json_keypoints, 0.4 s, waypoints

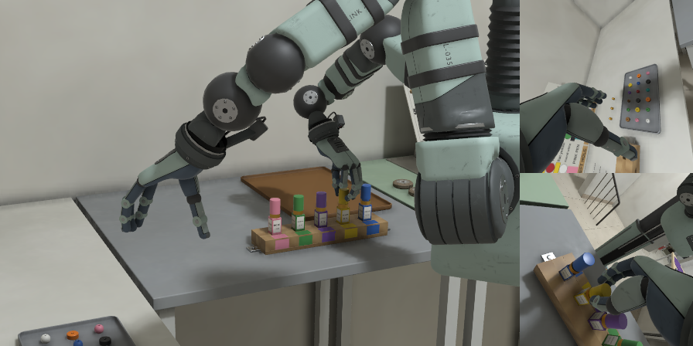R 404 -413 894, 1 -1 -100, -88 47 -1, 20, tips 12 24 105, 20 56 105, 6 55 105, -9 34 55. L 433 287 1054, 0 0 -100, -100 0 0, 81, tips 13 10 103, 18 -89 104, 3 -89 105, -11 -90 102. Base. Camera -79 1223 1444, 36 -89 -29, -92 -38 0
{"right": {"points": [403.3, -412.0, 1013.9, 421.7, -422.5, 894.1, 386.8, -403.7, 893.7], "thumb": [12.4, 23.6, 104.8], "index": [19.6, 56.2, 105.0], "middle": [5.5, 55.5, 105.3], "ring": [-8.7, 33.7, 55.2]}, "left": {"points": [432.8, 286.7, 1173.7, 382.3, 286.9, 1053.8, 482.9, 286.8, 1053.6], "thumb": [12.6, 10.3, 103.3], "index": [17.7, -89.0, 104.3], "middle": [3.4, -89.5, 105.3], "ring": [-10.6, -90.1, 102.1]}, "base": [0.0, 0.0, 0.000]}

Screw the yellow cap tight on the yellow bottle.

{"right": {"points": [403.3, -411.8, 1014.3, 419.5, -421.5, 894.6, 389.0, -404.7, 894.2], "thumb": [12.4, 26.8, 104.5], "index": [19.6, 52.7, 105.1], "middle": [5.5, 54.1, 105.4], "ring": [-8.7, 33.7, 55.3]}, "left": {"points": [433.2, 287.6, 1173.4, 382.7, 287.5, 1053.5, 483.3, 287.5, 1053.4]}}
